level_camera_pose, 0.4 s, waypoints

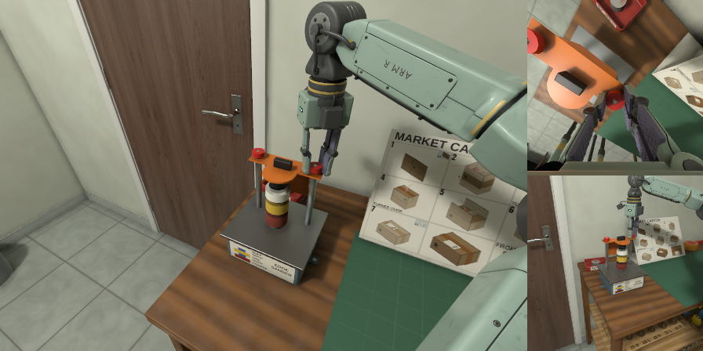R 109 284 441, 0 100 0, 99 0 16, 27. Base. Head 22 35. Camera 544, 0 58 82, 100 0 0
R527571360500600500599500516027 B500500500 E500500

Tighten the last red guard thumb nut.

R527571361500600500571500430024 E499500
